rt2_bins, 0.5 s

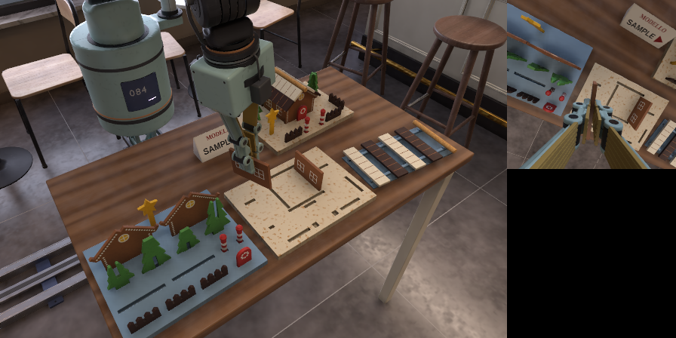R 810 -10 187, 2 10 -99, -33 94 9, 5. Base. Camera 1289 -323 723, -59 40 -70, 57 82 -1

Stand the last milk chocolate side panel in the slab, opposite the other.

0 119 180 80 133 128 72 255 128 128 128
